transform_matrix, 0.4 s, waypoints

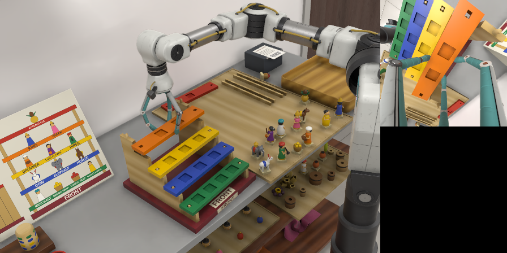R 626 -38 211, -1 1 -100, 91 -41 -1, 65, tips 0 -45 199, 30 19 198, -31 19 199. Base. Camera 101 1021 1028, 31 -76 -57, -94 -32 -9
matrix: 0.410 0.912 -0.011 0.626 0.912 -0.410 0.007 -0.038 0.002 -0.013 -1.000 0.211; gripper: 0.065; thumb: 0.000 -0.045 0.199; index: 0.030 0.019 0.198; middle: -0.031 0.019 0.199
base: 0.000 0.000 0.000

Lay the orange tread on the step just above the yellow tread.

matrix: 0.407 0.914 -0.012 0.629 0.914 -0.406 0.007 -0.039 0.002 -0.014 -1.000 0.203; gripper: 0.050; thumb: 0.000 -0.027 0.197; index: 0.029 0.007 0.197; middle: -0.028 0.007 0.198
